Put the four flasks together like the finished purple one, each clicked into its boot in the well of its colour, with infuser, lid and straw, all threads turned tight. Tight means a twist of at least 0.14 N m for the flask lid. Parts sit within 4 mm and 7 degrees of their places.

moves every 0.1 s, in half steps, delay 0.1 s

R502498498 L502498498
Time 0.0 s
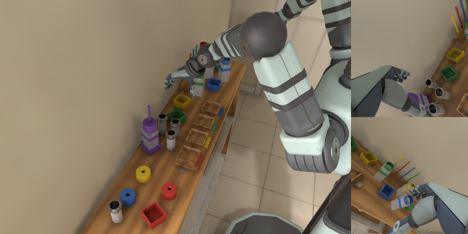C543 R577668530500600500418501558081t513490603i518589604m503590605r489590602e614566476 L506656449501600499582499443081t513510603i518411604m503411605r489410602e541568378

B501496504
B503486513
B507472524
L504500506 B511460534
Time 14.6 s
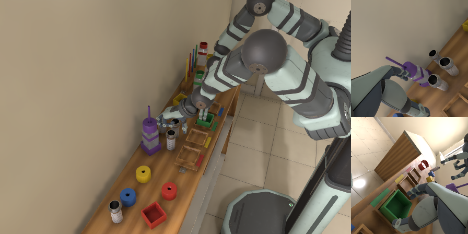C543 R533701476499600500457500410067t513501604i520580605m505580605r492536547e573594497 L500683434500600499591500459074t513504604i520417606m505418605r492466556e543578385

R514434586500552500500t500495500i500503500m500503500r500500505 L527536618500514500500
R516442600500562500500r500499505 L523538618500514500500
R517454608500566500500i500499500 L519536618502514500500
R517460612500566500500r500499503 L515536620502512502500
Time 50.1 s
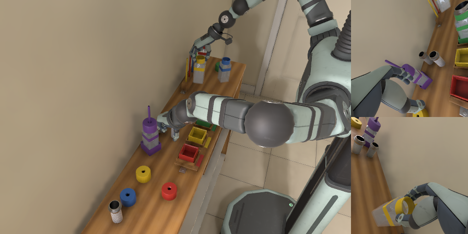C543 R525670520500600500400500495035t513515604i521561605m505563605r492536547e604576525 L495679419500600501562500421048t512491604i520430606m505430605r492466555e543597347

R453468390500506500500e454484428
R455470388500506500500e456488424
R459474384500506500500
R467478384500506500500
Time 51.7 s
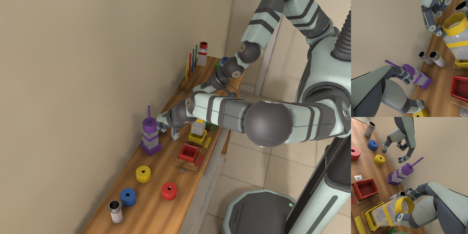C543 R522676449500600500400500508035t514515605i521561605m505562605r492536547e582579482 L495679419500600501562500421048t512491604i520430606m505430605r492466555e543597347

hold
hold
R502500506 L502498504
R502500506 L504498506
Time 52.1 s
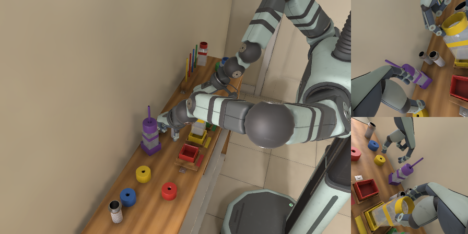C543 R522676449500600500400500508035t514515605i521561605m505562605r492536547e582579482 L495679419500600501562501421048t512491604i520430606m505430605r492466555e543597347

hold
hold
hold
R504502498
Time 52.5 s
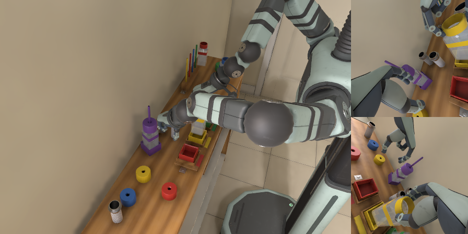C543 R522676449500600500400500508035t514515605i521561605m505562605r492536547e582579482 L495679420500600501562501421048t512491604i520430606m505430605r492466555e543597347

R504508496 L502498502
hold
hold
hold
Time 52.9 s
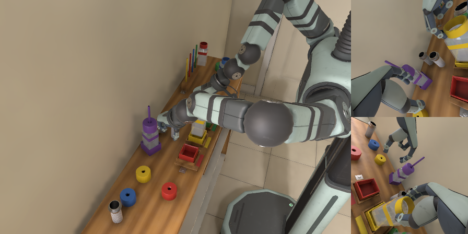C543 R522678449500600500400500508035t514515605i521561605m505562605r492536547e581580481 L495679420500600501562501421048t512491604i520430606m505430605r492466555e543597347

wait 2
R502502502t501528492
R502506502e488514508
R502510500e484520512
R502514502e482522510
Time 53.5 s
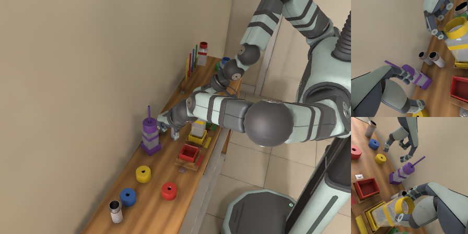C543 R522679449500600501400500508035t513515604i521561605m505563605r492536547e580582483 L495679420500600501562501421048t512491604i520430606m505430605r492466555e543597347

R502524502500498502500e482524504
R502530500e478530504
R504530500e478532508
R504526500e480530508
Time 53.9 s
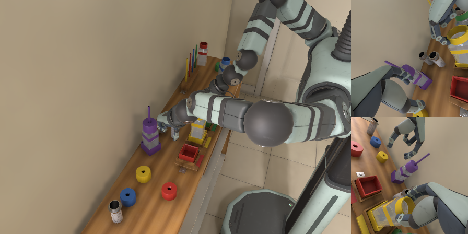C543 R522685449500600501400500507035t513515604i521561605m505563605r492536547e576587484 L495679420500600501562501421048t512491604i520430606m505430605r492466555e543597347

R504520500e486522504
R502514500
R504514502
R504516502
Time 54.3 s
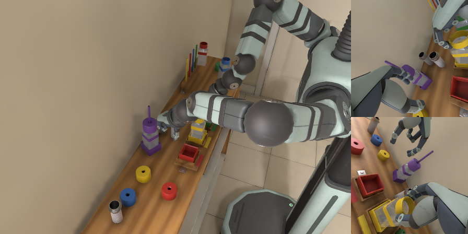C543 R522688449499600501400499508035t513515604i521561605m505562605r492536547e574590485 L496679420500600501562501421048t512491604i520430606m505430605r492466555e543597347

R504516500
hold
hold
R506516502
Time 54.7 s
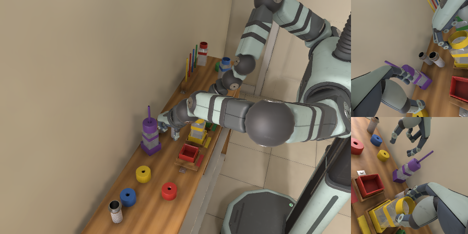C543 R522688449499600501400499508035t512515604i520561605m505562605r492536547e574590485 L496679420500600501562501421048t512491604i520430606m505430605r492466555e543597347

Rt503530491i498486497m499486496
R506518502t503531490i498485496
R506522502m500485495
R506524502
R506526502
hold
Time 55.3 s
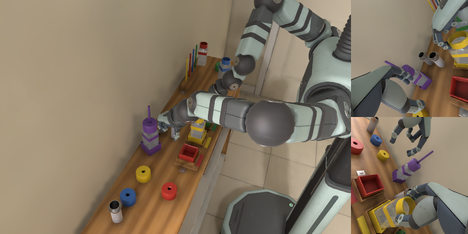C543 R521689449498600501400498508034t512514604i520560605m505562604r492536547e574591485 L496679420500600501562501421048t512491604i520430606m505430605r492466555e543597348

hold
R508528502t504535488i498484496m499485496e488520500
Rt504536487i498483495m499484495e486526506
R508530502t504537486
R506532502e486528506
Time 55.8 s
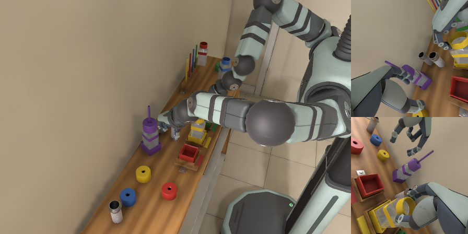C543 R521689449498600501400498508034t512514604i520559605m505561603r492536547e573592486 L496679420500600501562501421048t512491604i520430606m505430605r492466555e543597348

Re486526504
hold
hold
hold
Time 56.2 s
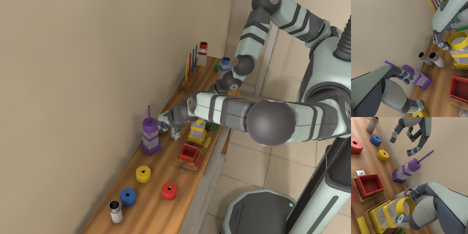C543 R521689449498600501400498508034t512514604i520559604m505561603r492536547e572593487 L496679420500600501562501421048t512491604i520430606m505430605r492466555e543597348

R506514502500500498500t502520496i499492498m500492498
R504500502500500500500t500501500i500500501m500499500
R502498500t500499500i500501500m500500499
R504498500m500501500
R506496500t500501500
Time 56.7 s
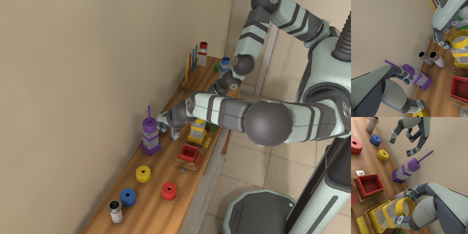C543 R521689449498600501400498508038t512511604i521560605m505562603r492536547e573592487 L495679420500600501562500421048t512491604i520430606m505430605r492466555e543597347

R504494500t500501500i500501500m500501500
R504482502500500502500t500496500i500505500m500505500
R504468506t501493500i500510501m500510501r500499504 L504500504
R506462522t501492500i500512500m500512501r500498505 L506504518498506500500
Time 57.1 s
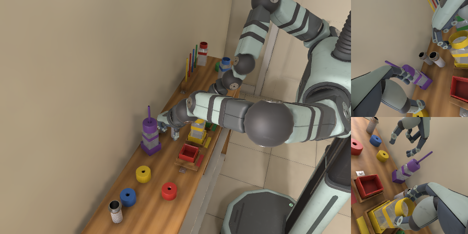C543 R521686449497600501400497508043t512509604i521564605m505565604r492536547e574590488 L495679420500600501562501421048t512491604i520430606m505430605r492466555e543596347

R508462546t501495500i499508500m500508501r500498506 L508510540498516500500
R514462580500504500500t500499500i499504500m500503501r500499505 L512522570498534500500
R519466608500508500500 L518532598500550502500
R523474622500512500500i500501500e542482594 L521534612500554502500e452524590
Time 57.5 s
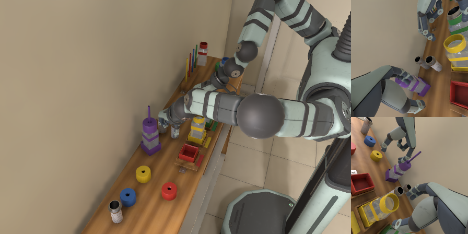C543 R523678461497600501401497510059t512503604i520574605m505575605r492533554e581583501 L497682431500600500546500411048t512491604i520430606m505430605r492466555e536597359

R527484624500516498500e544492592 L521532608500548500500
R531500622500522498500 L516528584500534500500
R533510620500528498500 L512524556500520502500
R529510620500526498500 L510512528
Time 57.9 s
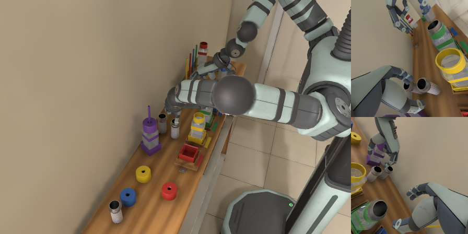C543 R529676488499600501403499524059t512504604i520575605m505575605r492534555e591582519 L500689452500600499517499401048t512491604i520430606m505430605r492466555e530601376

R521506614500520500500 L506502508502502500500
R514506592500514500500
R508506562 L500500498500500500500
R504504532500502500500
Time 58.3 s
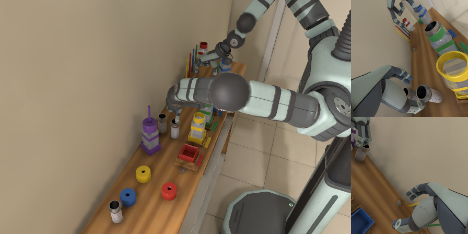C543 R533678510499600500407499537059t512504604i520575605m505575605r492534555e599585531 L501690454500600500514500401048t512491604i520430606m505430605r492466555e529602377

Re502510510
hold
hold
hold
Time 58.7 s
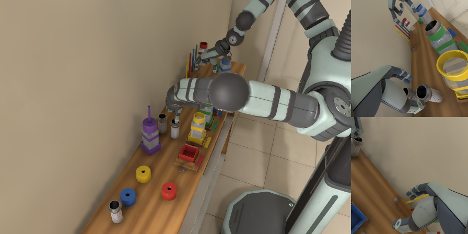C543 R533679513500600500407499537059t512504604i520575605m505575605r492534555e600586532 L501691454500600500514500401048t512491604i520430606m505430605r492466555e529602377

hold
R502498498 L502498498
R502498496
hold
hold
